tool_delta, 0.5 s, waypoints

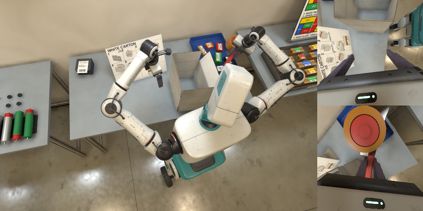R 496 968 819, -15 96 23, 82 25 -52, 22. L -7 866 592, 10 98 14, 41 9 -91, 128. Base. Camera 1264, 1 91 42, 100 -1 0

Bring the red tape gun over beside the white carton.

R454582606483496513478 L500500500 B500500500
